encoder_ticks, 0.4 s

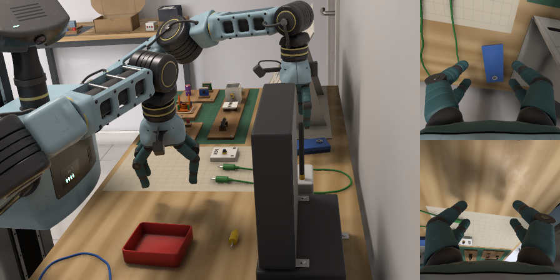R joints 129 41 -99 113 -51 86 58, 362 -80 71, -4 17 -98, -97 -23 0, 75, tips 19 -46 131, 19 46 131, -19 46 131, -19 -46 131. L joints 125 13 -127 45 -47 97 123, 589 180 92, 0 0 -100, -19 98 0, 72, tips 19 44 131, 19 -44 131, -19 -44 131, -19 44 131. Torso joints 475. Base. Camera 679 -940 517, -24 89 -39, 97 22 -9
3517,2515,919,3337,1463,3022,2705,75,19,-46,131,19,46,131,-19,46,131,-19,-46,131,3475,2198,599,2555,1512,3153,3450,72,19,44,131,19,-44,131,-19,-44,131,-19,44,131,475,0,0,2048

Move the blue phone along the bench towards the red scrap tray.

3517,2515,919,3337,1463,3023,2705,76,19,-46,131,19,47,131,-19,47,131,-19,-47,131,3463,2198,595,2545,1508,3148,3509,72,19,44,131,19,-44,132,-19,-44,132,-19,44,132,475,0,0,2048
